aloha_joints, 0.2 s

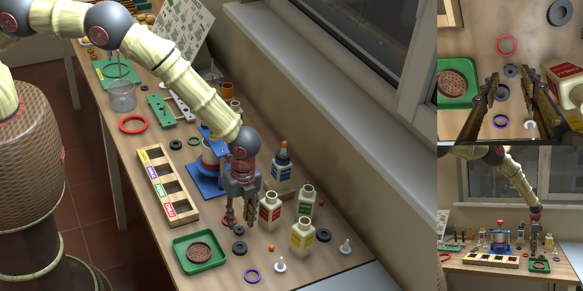R joints 24 53 25 55 1 46 49, 707 -300 908, 0 1 -100, 96 29 0, 40. Torso joints 378. Base. Camera 516 -1274 2001, 10 76 -64, 99 -12 1
[0.421, 0.932, 0.435, 0.967, 0.009, 0.801, 0.850, 0.30, 0.378, 0.000, 0.000, 0.000]

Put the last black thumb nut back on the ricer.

[0.421, 0.972, 0.440, 0.947, 0.009, 0.775, 0.850, 0.30, 0.378, 0.000, 0.000, 0.000]
